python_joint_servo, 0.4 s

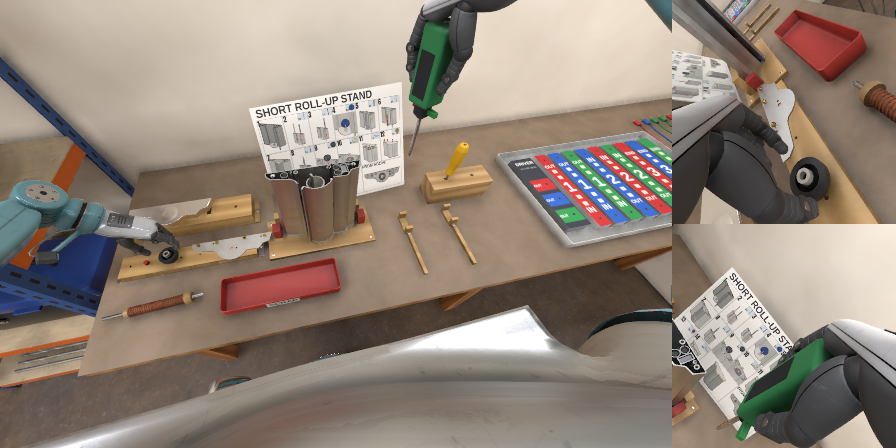R joints 94 61 -59 116 80 -87 35, 471 -253 427, 0 0 -100, 95 31 0, 36, tips 15 20 124, 24 71 125, 7 71 125. L joints 59 44 -62 50 108 -76 -97, 500 340 73, 0 0 -100, 0 100 0, 35, tips 15 -12 125, 15 -81 126, 6 -44 74. Torso joints 361. Base. Camera 119 -17 624, 53 -13 -84, -24 -97 0
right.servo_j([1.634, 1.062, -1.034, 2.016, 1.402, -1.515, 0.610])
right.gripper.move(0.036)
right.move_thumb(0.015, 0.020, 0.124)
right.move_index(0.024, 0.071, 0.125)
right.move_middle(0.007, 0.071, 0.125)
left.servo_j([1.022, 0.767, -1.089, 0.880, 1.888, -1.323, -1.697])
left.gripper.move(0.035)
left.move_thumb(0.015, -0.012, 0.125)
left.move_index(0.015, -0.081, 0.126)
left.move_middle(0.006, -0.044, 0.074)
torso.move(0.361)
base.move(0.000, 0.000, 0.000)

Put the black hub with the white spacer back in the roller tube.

right.servo_j([1.637, 1.061, -1.033, 2.016, 1.403, -1.518, 0.610])
right.gripper.move(0.021)
right.move_thumb(0.017, 0.051, 0.115)
right.move_index(0.021, 0.054, 0.120)
right.move_middle(0.006, 0.055, 0.119)
left.servo_j([0.999, 0.709, -1.082, 0.772, 1.881, -1.308, -1.771])
left.gripper.move(0.036)
